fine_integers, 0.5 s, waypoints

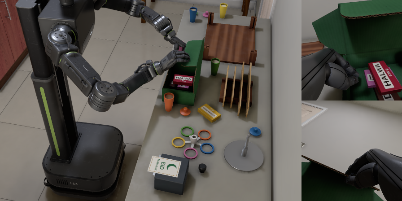R 586 -55 212, 86 44 -25, 28 0 96, 2, tips 13 35 104, 18 47 105, 4 52 107, -11 53 104, -24 51 94. L 559 73 101, 10 -57 -82, -99 -17 -1, 0, tips 12 -35 103, 18 -42 105, 3 -42 105, -10 -42 102, -23 -44 92. Base. Camera 664 -1465 1257, -12 72 -68, 99 16 0
58582,-5537,21173,12099,17293,14444,176,1307,3497,10439,1799,4695,10538,382,5170,10651,-1067,5316,10433,-2426,5075,9370,55888,7278,10115,20458,-17250,6528,0,1163,-3479,10346,1815,-4169,10538,333,-4194,10482,-996,-4170,10177,-2340,-4392,9218,0,0,0

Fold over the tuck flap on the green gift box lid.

58968,-5528,20091,12475,17489,14471,0,1453,5253,9746,1747,3790,10183,372,4295,10351,-1067,4756,10211,-2430,4603,9274,56071,7302,9975,20461,-17230,6504,0,1240,-3842,10222,1842,-4034,10470,345,-4196,10438,-1017,-4233,10209,-2337,-4387,9218,3,22,2
